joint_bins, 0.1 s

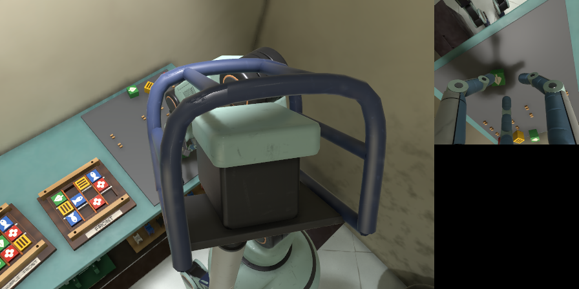R joints 2 14 129 2 30 -36, 355 -11 85, 1 1 -100, 84 55 1, 48, tips 0 -32 146, 28 16 146, -28 16 147. Torso joints 285. Base. Camera -106 386 1132, 32 -41 -85, -64 -76 12

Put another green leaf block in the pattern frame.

131 132 129 130 124 116 87 128 128 128 128 128 128 128 128 128 128 128 128 128
